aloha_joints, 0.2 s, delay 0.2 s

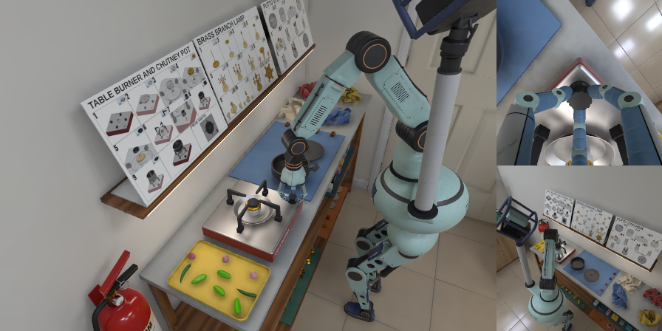R joints -36 27 115 -7 32 -63, 343 266 914, 0 1 -100, -25 97 1, 24, tips 0 -19 145, 18 11 146, -17 11 146. Torso joints 292. Base. Camera 28 1108 1791, 40 -67 -62, -88 -46 -7
[-0.636, 0.465, 2.016, -0.119, 0.564, -1.094, 0.17, 0.000, -0.019, 0.145, 0.018, 0.011, 0.146, -0.017, 0.011, 0.146, 0.292, 0.000, 0.000, 0.000]

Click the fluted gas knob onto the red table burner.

[-0.636, 0.457, 2.015, -0.115, 0.574, -1.097, 0.14, 0.000, -0.021, 0.146, 0.019, 0.011, 0.146, -0.018, 0.011, 0.146, 0.292, 0.000, 0.000, 0.000]
